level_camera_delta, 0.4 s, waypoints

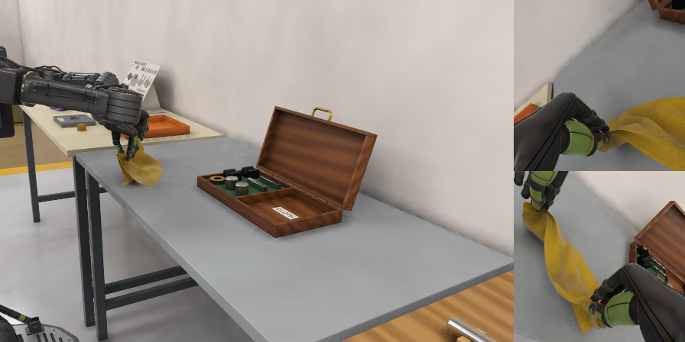R -411 434 1526, 0 100 -1, 88 0 48, 0, tips 17 42 125, 22 55 127, 4 51 124, -13 47 121, -27 49 109. L -416 420 1738, 0 100 -1, -84 -1 -55, 0, tips 16 -41 125, 22 -53 127, 5 -50 126, -13 -47 122, -28 -49 109. Base. Camera 522, 1 29 96, 100 -4 0

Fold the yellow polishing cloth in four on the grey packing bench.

R512477507t504542474i497473487m501490494r500500500l500500500 L503485505500500500501t505457474i496528486m501513492r500499500l500500500 B500500500
